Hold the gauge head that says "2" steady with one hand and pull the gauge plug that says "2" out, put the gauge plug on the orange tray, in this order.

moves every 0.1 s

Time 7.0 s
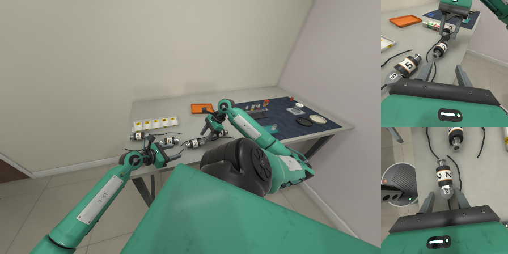C541 R517628375452587485471500596052e601611316 L484623350573541555558507419059e408608234

R498519499
R498516498501499500500
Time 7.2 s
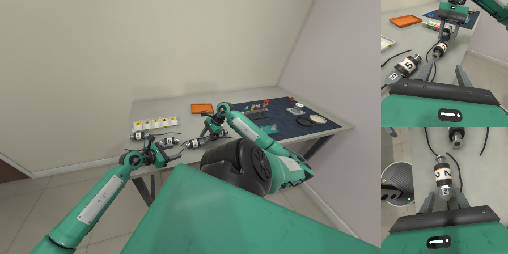C541 R516632375453587485470501596052e601612316 L484623350573541555558507419059e408608234

R498513498
R498509498
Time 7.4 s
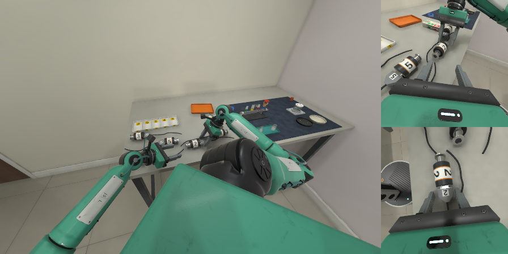C541 R516636374453587485470500595052e601613315 L484623350573541555558507419059e408608234

R499506498
hold
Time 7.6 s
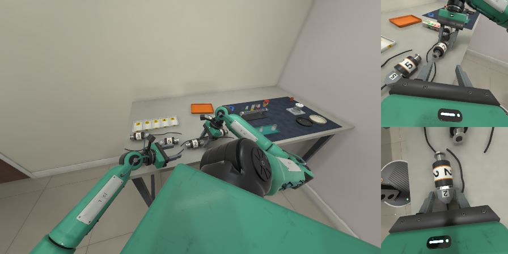C541 R515637374453587485470500595052e601613314 L484623350573541555558507419059e408608234

R500500499
R500499499500500500460
